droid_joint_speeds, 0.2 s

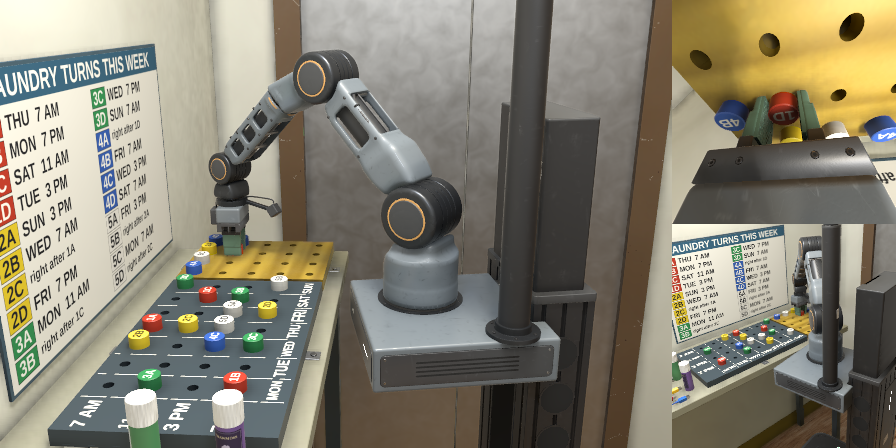R joints 42 36 97 0 47 -32, 418 -324 37, 0 0 -100, 19 98 0, 32. Torso joints 540. Base. Camera 328 1158 540, -9 -95 -29, -99 10 -2

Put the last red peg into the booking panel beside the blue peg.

[0.01, -0.01, 0.00, 0.00, 0.01, -0.01, 1.00, 0.000, 0.000, 0.000, 0.00]
